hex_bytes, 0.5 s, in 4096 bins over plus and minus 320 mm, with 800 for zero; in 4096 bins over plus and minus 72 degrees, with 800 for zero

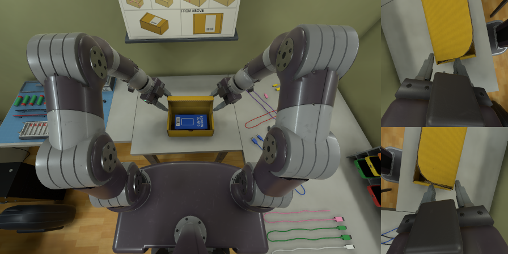R 104 583 416, -50 87 4, -37 -25 89, 50. L -101 583 415, 49 87 3, -37 24 -90, 50. Base. Head 0 63. Camera 1538, 0 89 45, 100 0 0

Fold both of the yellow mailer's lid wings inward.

7E07408BD7BF7E67DE7867E48C78C38417E3828787800800800800800
